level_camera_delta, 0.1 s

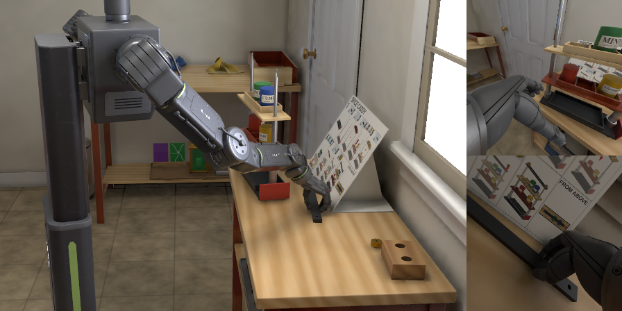R 259 782 1783, -1 99 14, 100 0 8, 22, tips 13 21 104, 18 56 106, 3 55 105, -11 53 102, -23 51 92. L -101 586 2037, 61 71 -36, -50 -1 -86, 81, tips 13 11 103, 18 -89 104, 3 -90 105, -10 -91 102, -23 -86 87. Base. Camera 796, 0 33 94, 100 -1 0

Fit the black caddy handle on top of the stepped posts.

R500480500500500500485t497512497i500494499m500497499r501498500l500500500 L500500500l499497498
